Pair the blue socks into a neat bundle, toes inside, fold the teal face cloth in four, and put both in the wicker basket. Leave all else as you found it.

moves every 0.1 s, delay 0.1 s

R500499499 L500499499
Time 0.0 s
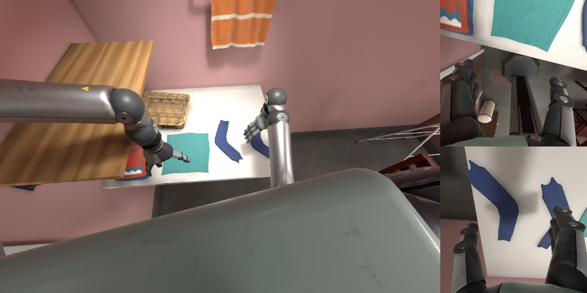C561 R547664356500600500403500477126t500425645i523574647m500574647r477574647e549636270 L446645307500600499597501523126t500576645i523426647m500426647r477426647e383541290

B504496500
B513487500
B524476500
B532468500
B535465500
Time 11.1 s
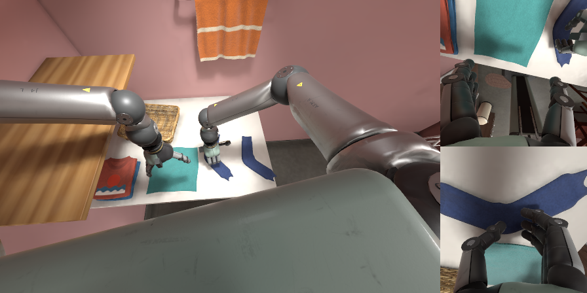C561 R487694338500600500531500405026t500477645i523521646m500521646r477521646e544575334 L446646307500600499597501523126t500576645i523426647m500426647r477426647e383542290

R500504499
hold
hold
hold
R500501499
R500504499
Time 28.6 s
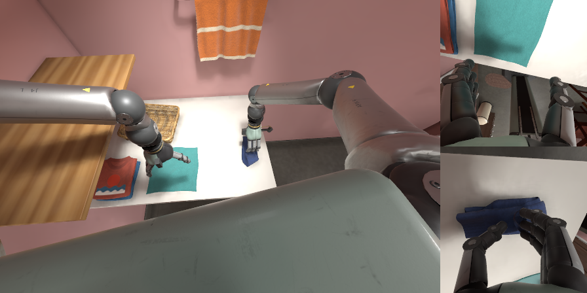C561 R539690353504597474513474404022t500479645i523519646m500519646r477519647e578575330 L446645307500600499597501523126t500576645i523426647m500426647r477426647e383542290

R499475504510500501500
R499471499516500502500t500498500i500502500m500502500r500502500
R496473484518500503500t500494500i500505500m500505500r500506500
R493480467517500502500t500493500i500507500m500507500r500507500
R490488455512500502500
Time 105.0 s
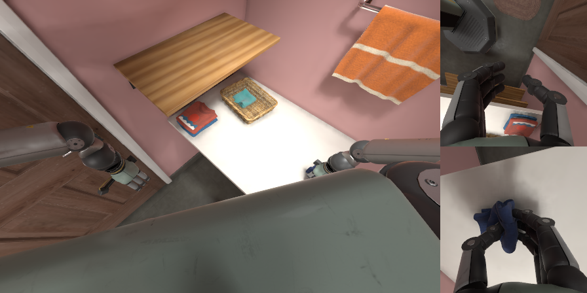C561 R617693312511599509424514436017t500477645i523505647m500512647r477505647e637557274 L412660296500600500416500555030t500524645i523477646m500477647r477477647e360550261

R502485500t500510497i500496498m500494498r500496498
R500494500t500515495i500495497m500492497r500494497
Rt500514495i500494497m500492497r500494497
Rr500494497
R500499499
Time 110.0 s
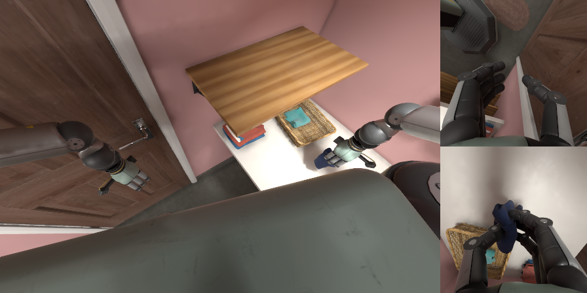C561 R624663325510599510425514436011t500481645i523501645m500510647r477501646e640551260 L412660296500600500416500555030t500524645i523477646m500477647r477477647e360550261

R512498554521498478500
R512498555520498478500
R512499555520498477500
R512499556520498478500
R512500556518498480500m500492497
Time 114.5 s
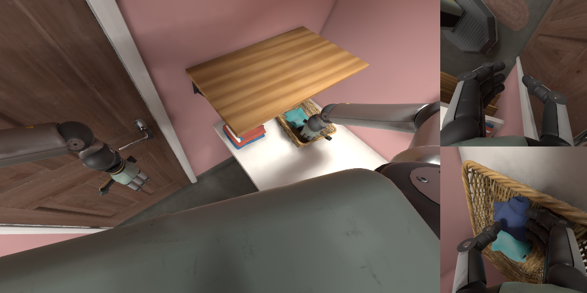C561 R627685377542581541442559444041t500470645i523528646m500529647r477528647e622569301 L412660296500600500416500555030t500524645i523477646m500477647r477477647e360550261

R497483497501498499500
R498479499502493498500
R500479502504486497500
R501482505506479494500
R502485508508475491500
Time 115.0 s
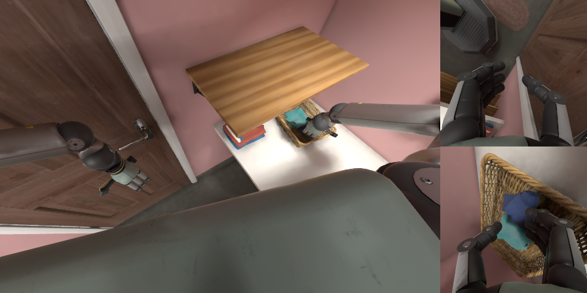C561 R626676377538578550453563438041t500470645i523528646m500529647r477528647e627565295 L412660296500600500416500555030t500524645i523477646m500477647r477477647e360550261

R503487510509473489500
R502489514508473489500
R500491519505473490500
R497493526501472492500t500503500i500497500m500496500r500496500
R495496533497471494500t500507500i500493500m500493500r500495500e493501514
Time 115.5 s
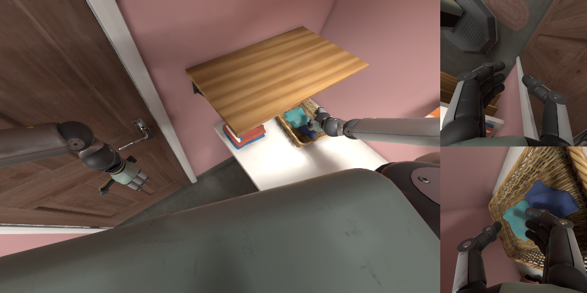C561 R626670387520565574500575434041t500470645i523528646m500528647r477528647e631563287 L412660296500600500416500555030t500524645i523477646m500477647r477477647e360551261

R494498536495472496500t500505500i500490500m500495500r500495500e488502523
R494498537496473497500t500505500i500495500m500495500r500495500
R494498529497478498500t500505500i500496500m500495500r500495500
R496499518498485499500t500505500r500495500
R497498509500491499500t500506498i500496499m500497499r500497499
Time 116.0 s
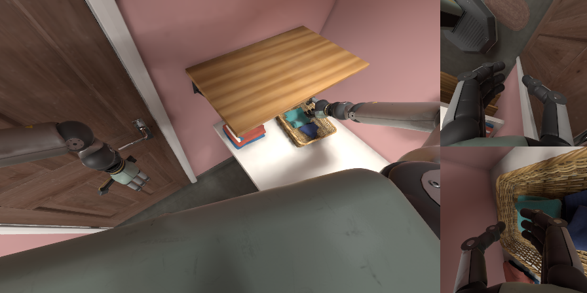C561 R623669405489569571535570438025t500477645i523520646m500520647r477521647e625564297 L412660296500600500416500555030t500524645i523477646m500477647r477477647e360550260

R498498502t500501500i500499500m500499500r500499500
R499498499t500503500i500499500m500498500r500498500
Rt500508498i500497499m500495499r500496499
Rt500501500i500500501m500499500r500499500
R497500500499500500500t500498500m500501500r500501500
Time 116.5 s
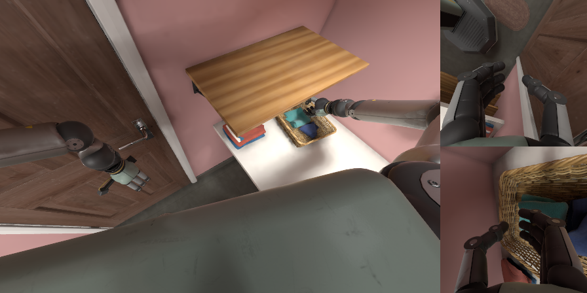C561 R622669407486569571539570440014t500484644i523516646m500516646r477516646e624566300 L412660296500600500416500555030t500524645i523477646m500477647r477477647e360550261

R494503500498499501500t500496502i500502501
R489507502497498501500t500497501
R482513503495496501500
R477516504493495502500
R476518505493495502500
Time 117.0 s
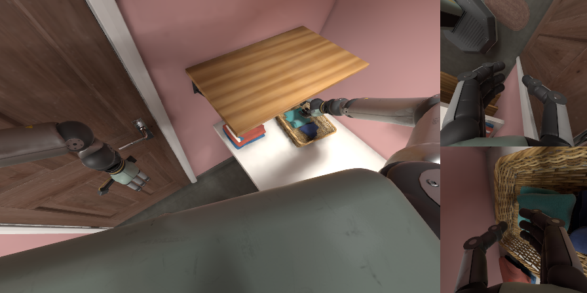C561 R616674408481573565541566437020t500480645i523518647m500518646r477518646e620568304 L412660296500600500416500555030t500524645i523477646m500477647r477477647e360550261

R478517503494495501500
R482516501495496501500
R490514500497498501500
R496513498498499501500
R499511497
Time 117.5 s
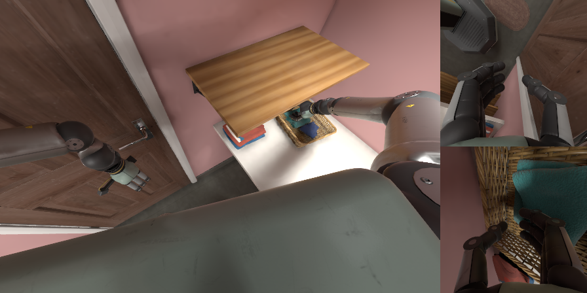C561 R608683409476578557544562434020t500480645i523518647m500518646r477518646e612574311 L412660296500600500416500555030t500524645i523477646m500477647r477477647e360550260

R500510496
R500507497
R500504498
R500503498
R500501498m500501501
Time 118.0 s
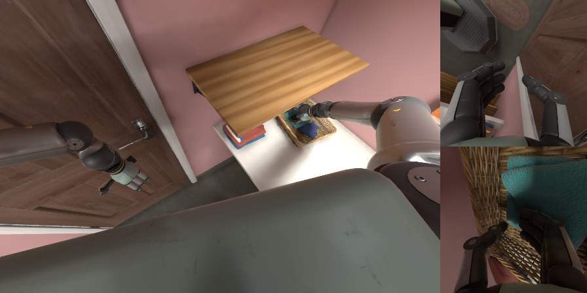C561 R608688409475579556543561434019t500480645i523518647m500517646r477518646e609579312 L412660296500600500416500555030t500524645i523477646m500477647r477477647e360550260

Ri500501500m500502501r500501501
hold
Rm500503501
R499499499i500502500
R499499501
R500499504500502499500m500504501
R499498507501505499500i500502501
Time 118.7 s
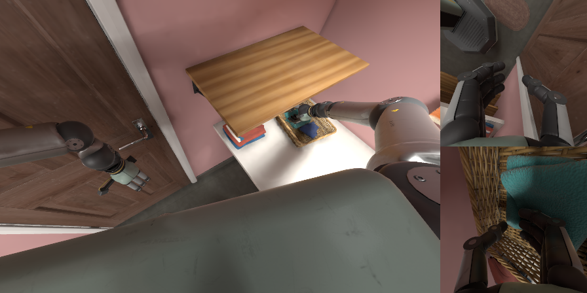C561 R608688409475579556543561434019t500480645i523518646m500517647r477518647e608580312 L412660296500600500416500555030t500524645i523477646m500477647r477477647e360550261

R499498509501506500500
R499499508500505500500r500501500
R499500505500504500500
R499500502r500501500
hold
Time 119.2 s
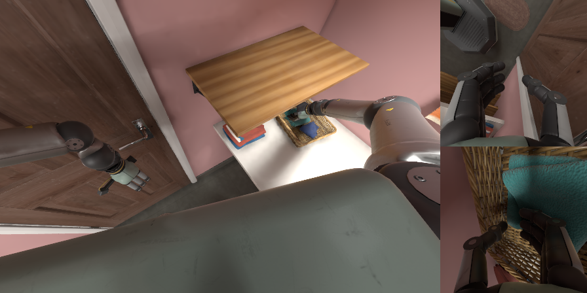C561 R608688413481579559537561430021t500480645i523519647m500519647r477518647e606581314 L412660296500600500416500555030t500524645i523477646m500477647r477477647e360550260

hold
R500498500
R500498501
R500497501
R500497500i500499500m500501500
hold
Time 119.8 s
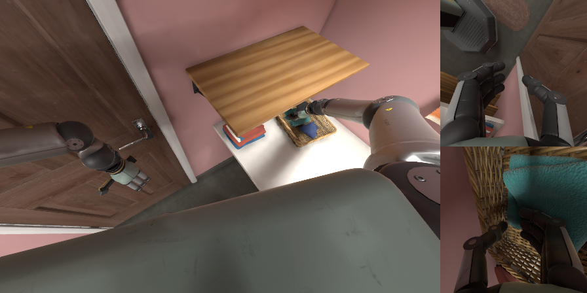C561 R608688414481579559537561430021t500480645i523519647m500519647r477519647e606581314 L412660296500600500416500555030t500524645i523477646m500477647r477477647e360550260

hold
R499498501501501500500
R499498503500502500500r500499500
R499499505500503500500
R498498507500504499500m500500501
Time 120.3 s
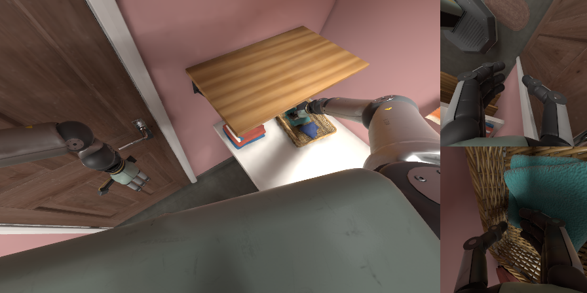C561 R608687415481579559536561430021t500480645i523518647m500519647r477519647e605581314 L412660296500600500416500555030t500524645i523477646m500477647r477477647e360550260

R498499507500504499500
R498498507501504500500m500499500
R498499506500504500500
R498498506500503500500
R498498505501503500500
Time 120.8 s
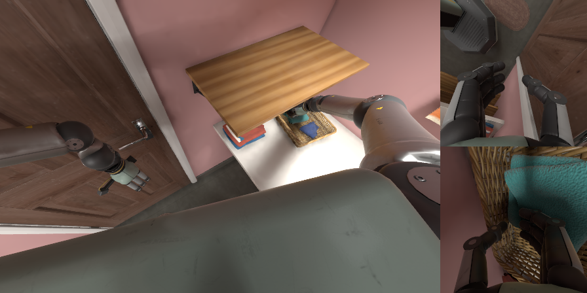C561 R607687420487579560531561427020t500480645i523518647m500518647r477518647e601582316 L412660296500600500416500555030t500524645i523477646m500477647r477477647e360550260

R499498503m500501500
R499498502500501500500
hold
hold
hold
